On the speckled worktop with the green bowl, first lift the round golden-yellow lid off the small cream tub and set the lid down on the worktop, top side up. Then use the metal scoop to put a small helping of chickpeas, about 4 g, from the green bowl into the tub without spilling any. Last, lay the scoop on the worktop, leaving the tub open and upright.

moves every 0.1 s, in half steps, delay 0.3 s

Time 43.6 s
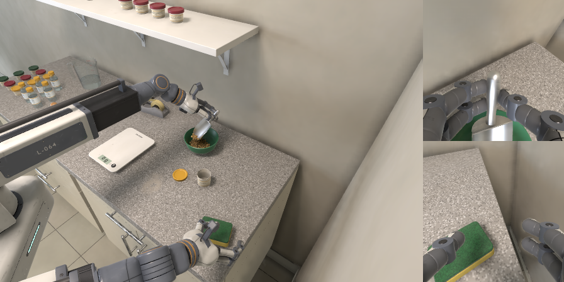C542 R512659333559558556567503426064t500459645i512540647m488540647e454618287 L505644449578561515525492403007t500512645i512487646m488488646e441606420

L498496496503498500500
L497494495507494498500
L496494492511490499500
L495494493513488497500
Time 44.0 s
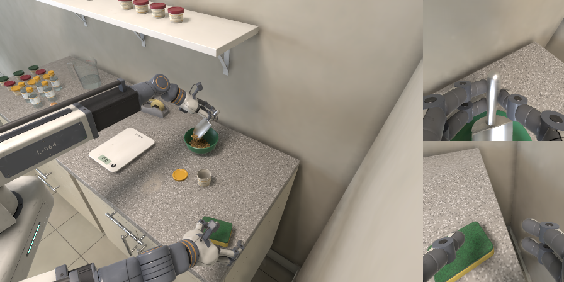C542 R512659333559558556567503426064t500459645i512540647m488540647e454618287 L505644449578561515525492403007t500512645i512487646m488488646e441606420

L495494493514488499500
L495494493514488499500
L496494492511490499500
L495494493508492499500
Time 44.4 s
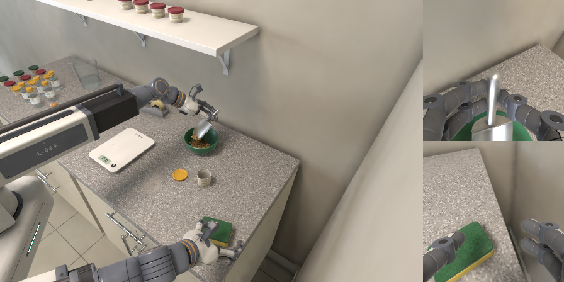C542 R512659333559558556567503426064t500459645i512540647m488540647e454618287 L504643448578558525531499405007t500512645i512487646m488488646e440607413

hold
L500496497501498498500
hold
hold
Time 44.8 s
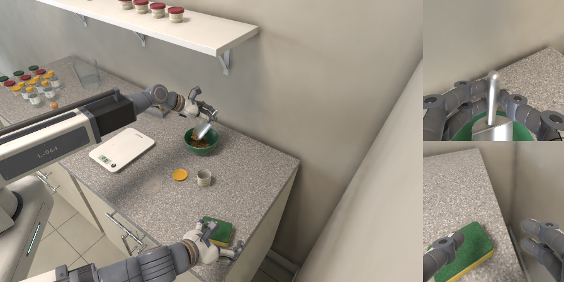C542 R512659333559558556567503426064t500459645i512540647m488540647e454618287 L504643447576556534537506407007t500512645i512487646m488488646e440607408

L500496500496504502500
L503494500491506505500
L506494499485510509500
L508492499481512511500
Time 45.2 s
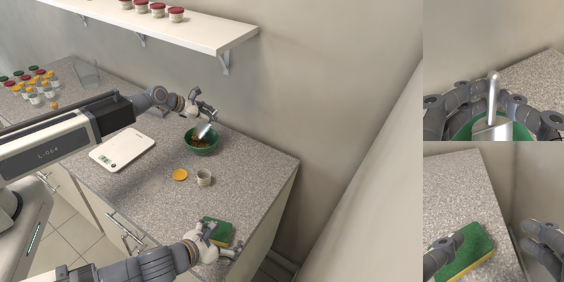C542 R512659333559558556567503426064t500459645i512540647m488540647e454618287 L504643447576555534538505407007t500512645i512487646m488488646e440607409

L511492499480514512500
L511492496479514514500
L511492486479514514500
L510494475478512511500
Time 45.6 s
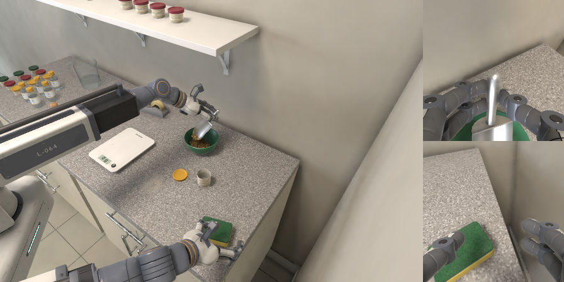C542 R512659333559558556567503426064t500459645i512540647m488540647e454618287 L506642447574564520529496405007t500512645i512487646m488488646e443603416

L511496460482512509500
L509496451485510506500
L512498443488510506500
L515500440489510507500
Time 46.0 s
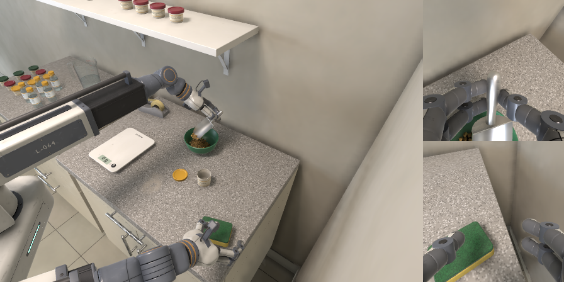C542 R512659333559558556567503426064t500459645i512540647m488540647e454618287 L508642444570571505523485404007t500512645i512487646m488488646e449599421

L524502435491512508500
L531506433492514509500
L541512427494518511500i500526487
L546516427494520513500
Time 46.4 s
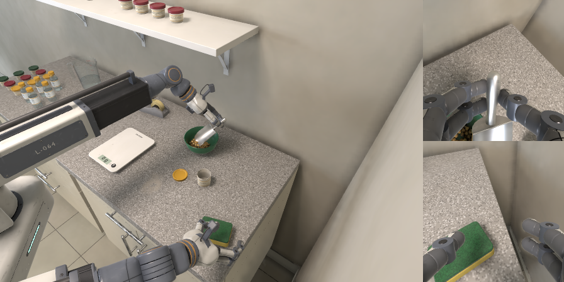C542 R512659333559558556567503426064t500459645i512540647m488540647e454618287 L511642432567574494516478404007t500512645i512487646m488488646e453597417

L552516426494522513500
L556518424496522515500
L557520423496524515500
L553518425496522515500
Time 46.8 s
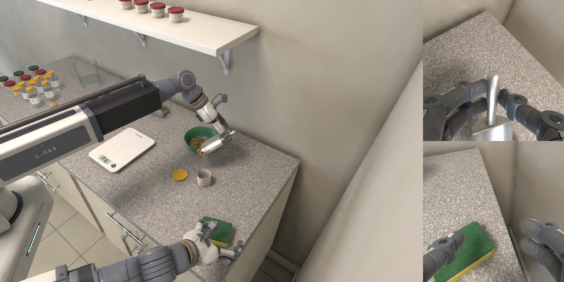C542 R512659333559558556567503426064t500459645i512540647m488540647e454618288 L520646417559579483506474404007t500512645i512487646m488488646e466598411

L543514437496518512500
L531510453498514509500
L516504474499508504500
hold
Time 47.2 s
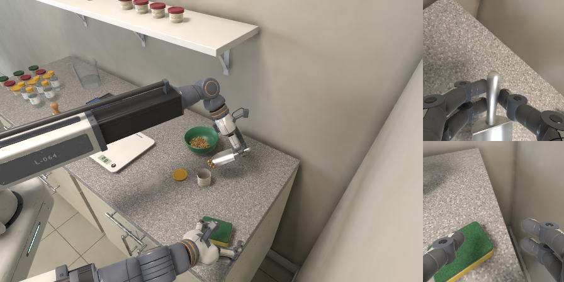C542 R512659333559558556567503426064t500459645i512540647m488540647e454618288 L532651400545584471493471405007t500512645i512487646m488488646e483599405

hold
hold
hold
L490492500498502493500
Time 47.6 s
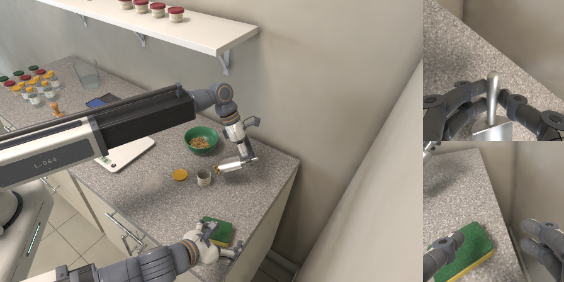C542 R512659333559558556567503426064t500459645i512540647m488540647e454618287 L534652397543585469490470405007t500512645i512487646m488488646e486600403

L480484499494502485500
L468478502492504475500
L461472504490506468500
L456472503489506463500
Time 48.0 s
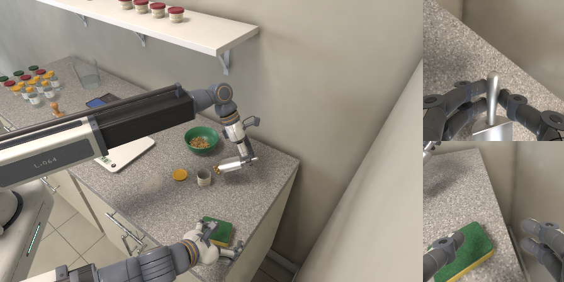C542 R512659333559558556567503426064t500459645i512540647m488540647e454618287 L534651397545583468488470405007t500512645i512487646m488488646e483600404

L455472502489506463500
L455474502492504462500
L456474503495502462500
L459478500499500460500
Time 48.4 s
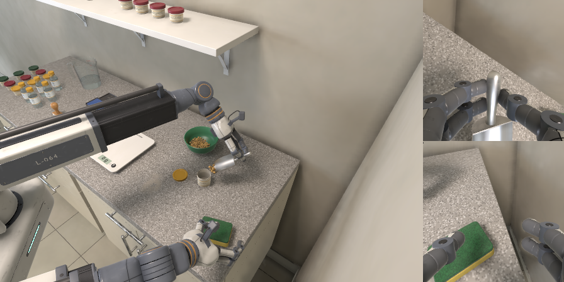C542 R512659333559558556567503426064t500459645i512540647m488540647e454618287 L526646398561569461478467408007t500512645i512487646m488488646e466604407

L460478499501500460500
L461482497502498463500
L464484497502496463500
L468488498503496464500
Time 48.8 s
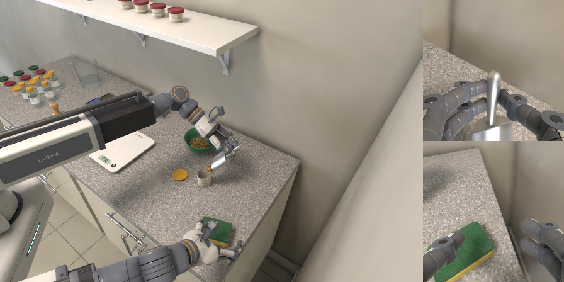C542 R512659333559558556567503426064t500459645i512540647m488540647e454618287 L518641398577548458468473409007t500512645i512487646m488488646e450610406

L473488499502494466500
L478490498502494468500
L481494498502494468500
L484496497501494470500
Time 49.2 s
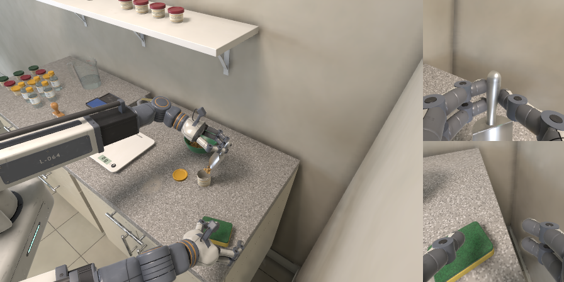C542 R512659333559558556567503426064t500459645i512540647m488540647e455618287 L511638398588528461465484408007t500512645i512487646m488488646e439618403

L484496497501494470500
L484496497501494470500
L484498497501494470500
L480500496501496470500
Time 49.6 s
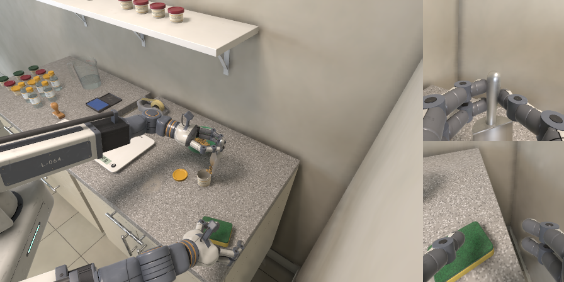C542 R512659333559558556567503426064t500459645i512540647m488540647e454618287 L508636398594508466467492406007t500512645i512487646m488488646e433626401

L476498498503498471500
L471496497501498473500
L470496499500500472500
L468496498500500472500
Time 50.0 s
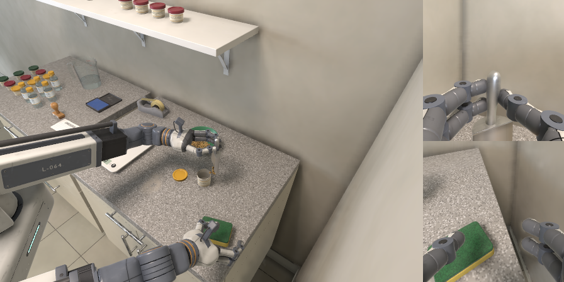C542 R512659333559558556567503426064t500459645i512540647m488540647e454618287 L504636398594488469469500405007t500512645i512487646m488488646e430635399

L470498499500500474500
L476498498499500479500
L481498498500502484500
L491498498500502490500
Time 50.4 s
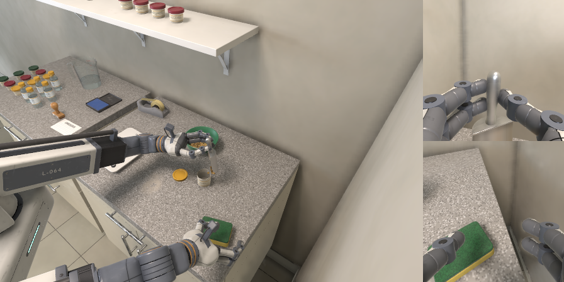C542 R512659333559558556567503426064t500459645i512540647m488540647e454618287 L498635398591470470471507405007t500512645i512487646m488488646e427643399

L496498499501500496500
hold
hold
hold
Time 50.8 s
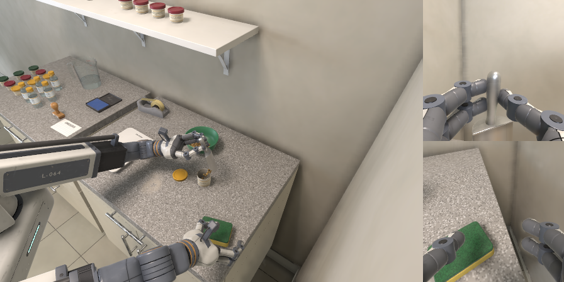C542 R512659333559558556567503426064t500459645i512540647m488540647e454618287 L495635398587461470471510405007t500512645i512487646m488488646e427647399

hold
hold
hold
hold
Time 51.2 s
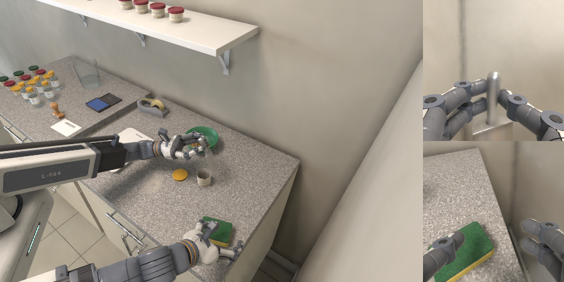C542 R512659333559558556567503426064t500459645i512540647m488540647e454618287 L495635398587461470472510405007t500512645i512487646m488488646e427647399

hold
L507490498499500507500
L515482497500500516500
L525472497501500527500
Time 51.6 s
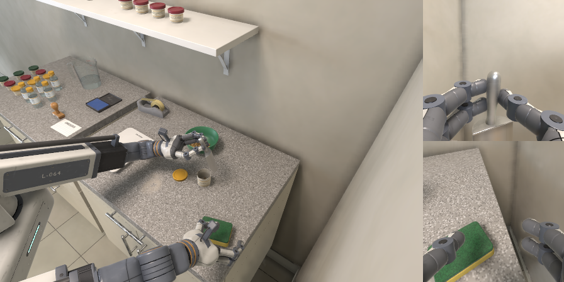C542 R512659333559558556567503426064t500459645i512540647m488540647e454618287 L495635398587461470472510405007t500512645i512487646m488488646e427647399

L532468498501500534500
L534470496500500538500
L532478495500500538500
L529486490500500538500
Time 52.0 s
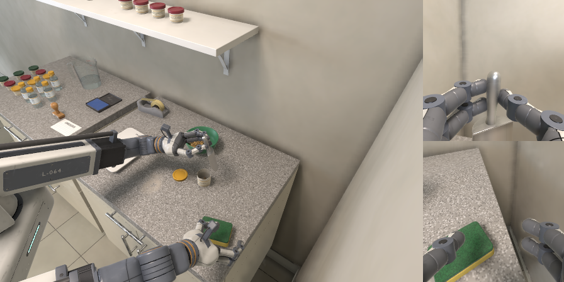C542 R512659333559558556567503426064t500459645i512540647m488540647e454618287 L500631397592477469470505405007t500512645i512487646m488488646e428636399

L527494486500498538500
L524502483501498537500
L523508485501500537500
L522512482500500538500
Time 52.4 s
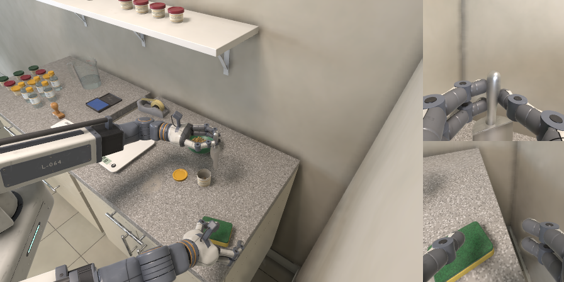C542 R512659333559558556567503426064t500459645i512540647m488540647e454618287 L506629396595499469469497405007t500512645i512487646m488488646e432622397

L522516482500500538500
L521518481500500538500
L521522481501500537500
L518526478501500537500
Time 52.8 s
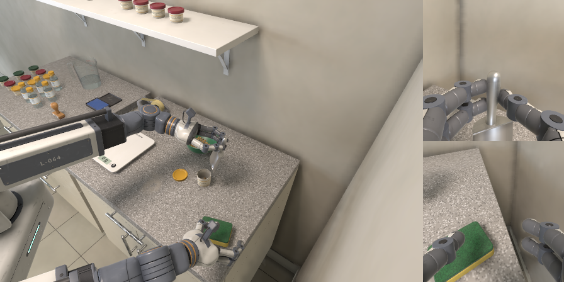C542 R512659333559558556567503426064t500459645i512540647m488540647e454618287 L511632393592525469471489405007t500512645i512487646m488488646e438613394

L516530480500498538500
L516530480500498538500
L515534479500500538500
L512536479500500538500
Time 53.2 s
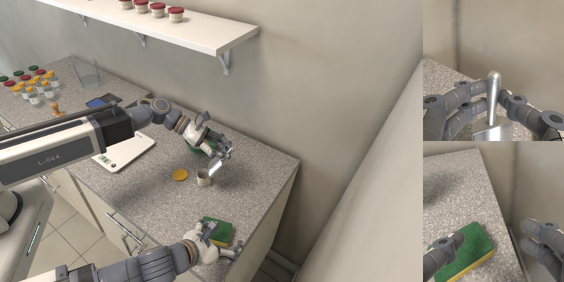C542 R512659333559558556567503426064t500459645i512540647m488540647e454618287 L516638389582548469475482405007t500512645i512487646m488488646e447607392

L511538480500500538500
L509540479501500537500
L506542479501500537500
L504544480500500538500
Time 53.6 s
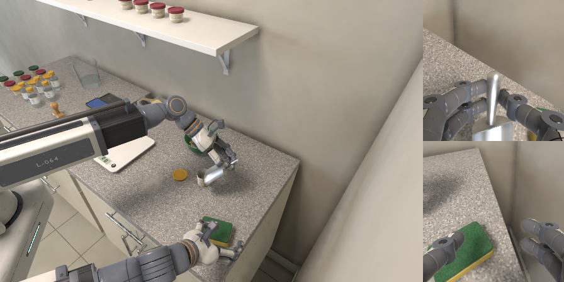C542 R512659333559558556567503426064t500459645i512540647m488540647e454618287 L518647385566569469482475405007t500512645i512487646m488488646e458604390

L502546478500500538500
L501548480500500538500
L498552477500500538500
L496554479500500538500
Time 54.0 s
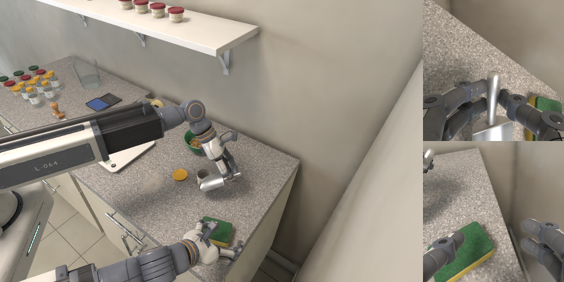C542 R512659333559558556567503426064t500459645i512540647m488540647e454618287 L519657381545584469489471405007t500512645i512487646m488488646e471605387

L494554479500500536500
L494546488500500523500
L495534493500500510500
L496522499
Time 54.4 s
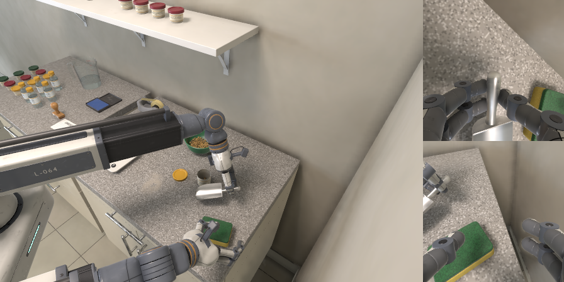C542 R512659333559558556567503426064t500459645i512540647m488540647e454618287 L519668377521593469498468405007t500512645i512487646m488488646e484611385

L498514499t500478489i500520491m500520490
Lt500492497i500507497m500507497
L498500499t500501500i500499500m500499500
Lt500502500i500498500m500498500
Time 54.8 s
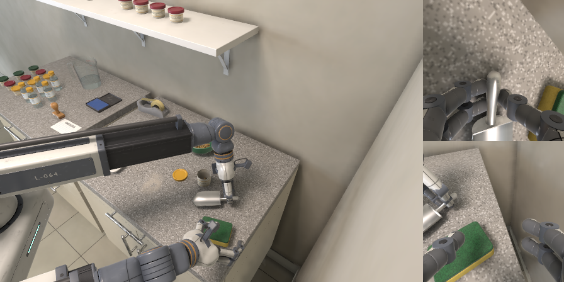C542 R512659333559558556567503426064t500459645i512540647m488540647e454618287 L518676376514594468500468405007t500512645i512487646m488488646e486616385

Lt500502499i500497500m500497500
Lt500503499i500496500m500496500
Lt500513499i500488500m500489500
Lt500512500i500491500m500489500
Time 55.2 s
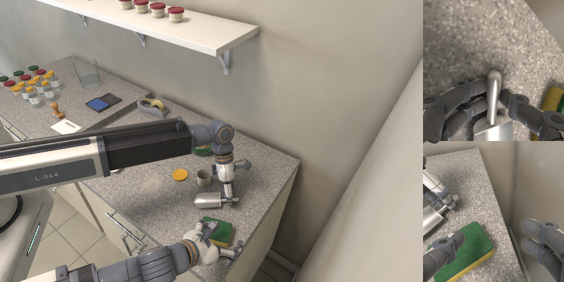C542 R512659333559558556567503426064t500459645i512540647m488540647e454618287 L518676376514594468500468405012t500515646i512485646m488486646e486616385

Lm500489500
Lm500490501
Lm500490502
Lm500491502
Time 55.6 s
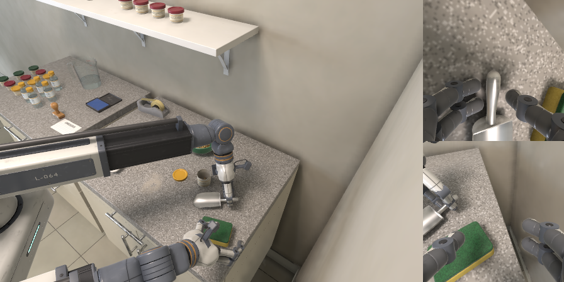C542 R512659333559558556567503426064t500459645i512540647m488540647e454618287 L518676376514594468500468405032t500526645i512475646m488480645e486616385

Lm500491502
Lm500490502
Lm500490503
L499498502m500490503
L497488503m500490503
L496474505m500490503
L490456502
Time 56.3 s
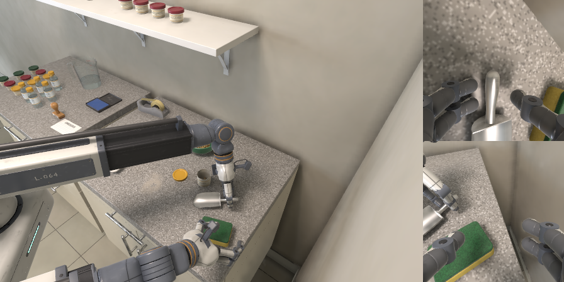C542 R512659333559558556567503426064t500459645i512540647m488540647e454618287 L518676375514594468500468405036t500527645i512474646m488476645e486616385

L482438501t500505500i500494500m500497499
L459430493t500512500i500488500m500495498
L441430483
L426430474m500497499
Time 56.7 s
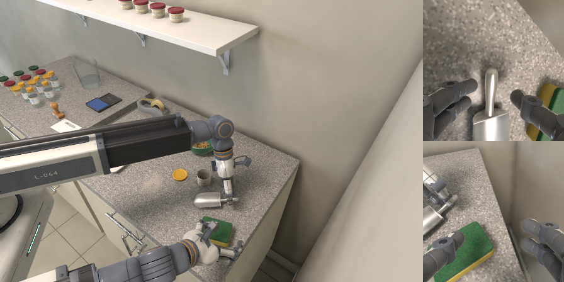C542 R512659333559558556567503426064t500459645i512540647m488540647e454618287 L517670376514594468500468405041t500528645i512474646m488466648e484609385

L423432471
L435444476
L453458482
L475476490
